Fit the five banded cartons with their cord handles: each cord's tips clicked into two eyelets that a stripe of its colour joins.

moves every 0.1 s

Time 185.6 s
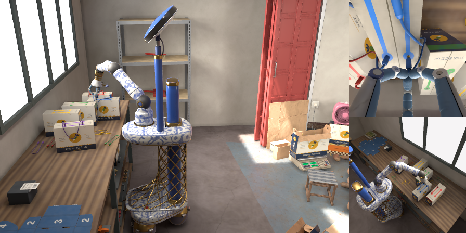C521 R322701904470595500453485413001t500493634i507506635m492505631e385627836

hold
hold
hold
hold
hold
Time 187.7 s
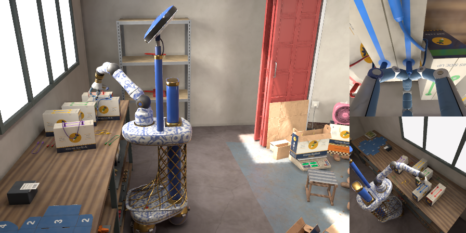C521 R323706904470595500453486413001t500493631i507506631m492503629e383628837

R500501501t500487502i510503502m491507504
R500497501t500491501i511502502m494504502
R501489500t500498500i508501501m498502501
R501482500t500501500i505501501
R502476501i499500500
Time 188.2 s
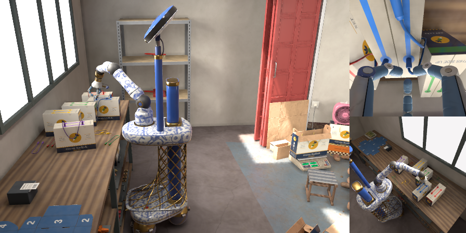C521 R323702904470595500453486413023t500481633i519510633m484509633e384627836

R505473502500500499500i497499500
R511475504500500497500
R518482507500500496500
R523491510500500494500i499500500
R527498512500500493500
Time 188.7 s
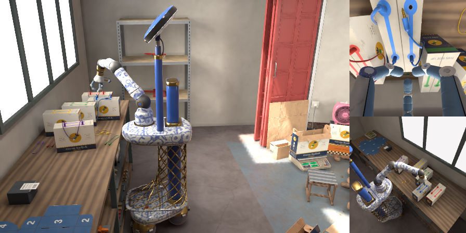C521 R330692907476597501452489413021t500482633i516509633m484509633e388624837

R525507511499500494500
R520513508499500495500e497504503
R513514506500500496500
R507512503
R503507501
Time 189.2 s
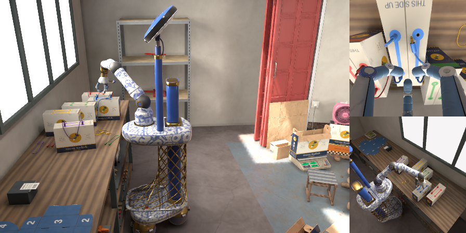C521 R340697911484599500451492413021t500482633i516509633m484509633e387626839

hold
hold
hold
R501504497500498500500
R502510494500497500500
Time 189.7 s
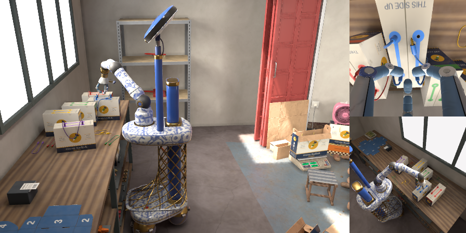C521 R340699911484599500452492412021t500482633i516509633m484509633e387626839

R503517491500495500500
R503521489500494499500
R502521491500495499500
R502517494500497500500
R501511498
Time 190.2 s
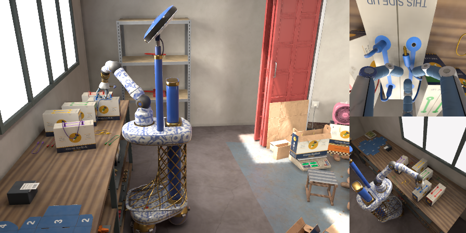C521 R342709906484599498460492409021t500482633i516509633m484509633e387625837

R500505499
R500503500
hold
hold
R501500499t500502500i498499500m502498500
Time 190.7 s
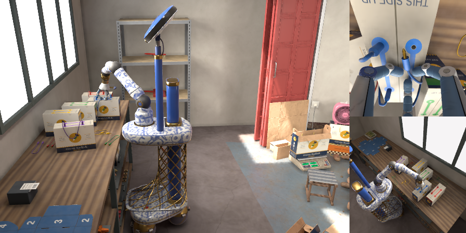C521 R342710906484599498460492409020t500482632i516509633m484509633e387625837

Rt500504500i496498500m504497500
Rt500504500m504497500
R500501500t500504500i496497500m505498500
Rt500504500i496497500m505498500
Rt500504500i496497500m505498500
